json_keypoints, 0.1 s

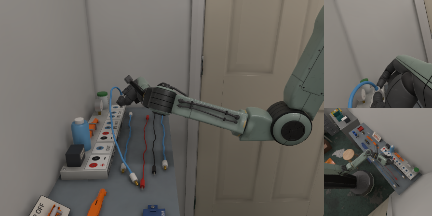R 716 109 155, 86 7 -50, 24 -92 29, 2, tips 21 41 129, 24 70 131, 8 54 75, -14 52 67. Base. Camera 106 768 467, 51 -77 -37, -84 -55 0
{"arm": {"points": [612.0, 100.4, 214.6, 712.9, 119.0, 151.4, 718.4, 98.3, 158.0], "thumb": [21.3, 40.5, 128.9], "index": [24.1, 69.7, 131.4], "middle": [7.7, 54.5, 75.4], "ring": [-13.6, 51.9, 67.1]}, "base": [0.0, 0.0, 0.000]}

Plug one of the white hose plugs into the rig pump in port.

{"arm": {"points": [633.1, 114.8, 191.4, 732.6, 129.2, 125.1, 735.8, 109.4, 128.7], "thumb": [26.3, 64.5, 114.9], "index": [29.1, 47.7, 116.4], "ring": [-13.6, 51.9, 67.2]}, "base": [0.1, 0.0, 0.000]}
